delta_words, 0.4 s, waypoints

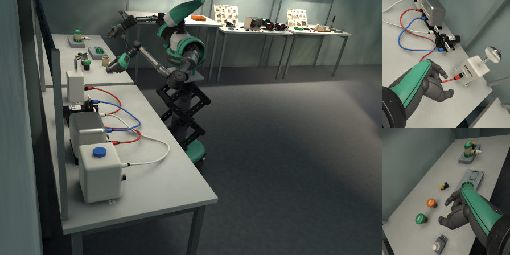R -542 695 2584, -44 62 -65, -67 26 70, 21, tips 15 22 125, 15 72 125, 6 44 74, -10 40 66, -22 39 59. L -409 724 1987, -79 61 5, -14 -27 95, 21, tips 15 -22 124, 15 -72 126, 7 -44 74, -10 -40 66, -22 -39 60. Base. Camera 918, 6 47 88, 99 -13 0

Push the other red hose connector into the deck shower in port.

done
